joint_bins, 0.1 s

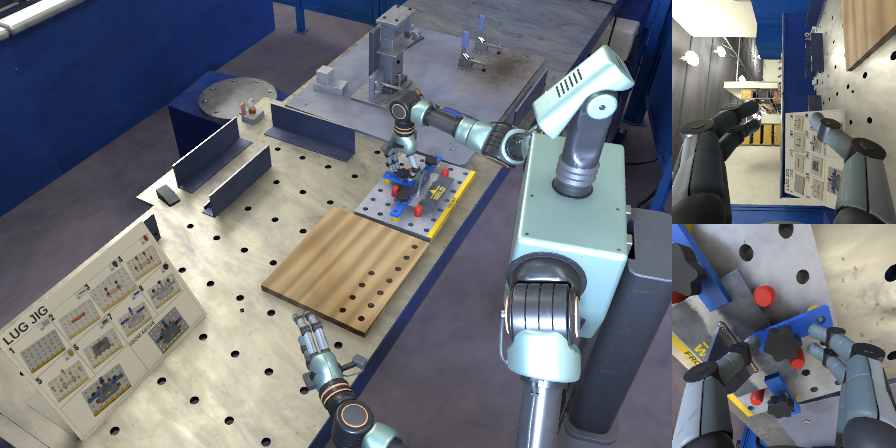R joints 22 49 63 44 -94 15, 471 -603 64, 0 0 -100, 82 -57 -1, 53, tips 0 -35 146, 12 35 147, -12 34 147. L joints -15 42 116 125 -32 -85, 501 199 256, 65 -76 2, 5 2 -100, 55, tips 0 37 145, 12 -35 146, -12 -35 146. Torso joints 927. Base. Camera 168 953 1283, 24 -70 -67, -96 -29 -3

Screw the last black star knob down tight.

128 128 128 128 128 88 84 128 124 129 128 131 129 128 131 129 128 128 128 128 128 128 112 128 128 128 128 128 128 128 128 128 128 128 128 128
